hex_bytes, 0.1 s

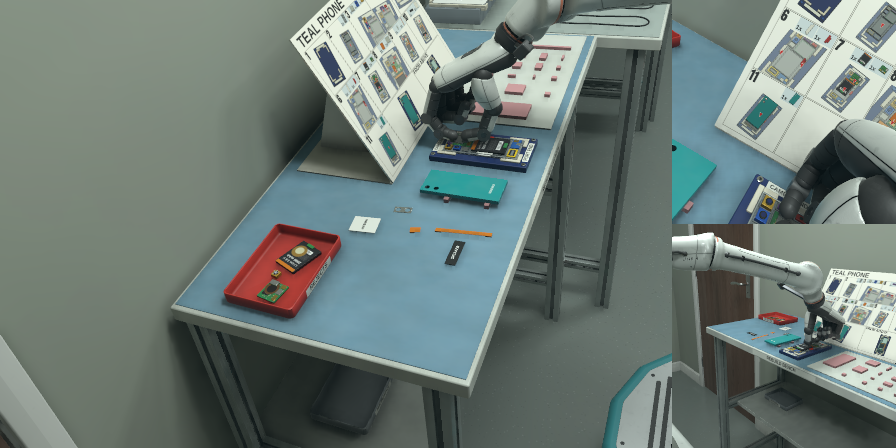R 123 700 1060, -8 98 -16, -92 -1 39, 0, tips 25 54 152, 26 80 154, 9 61 103, -14 57 91, -30 56 82. Base. Camera 710, -9 63 77, 99 15 0

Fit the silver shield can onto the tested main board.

7FD8097F6800800800FFF80080080080080080080180C7F98017FF7EC800800800800800800
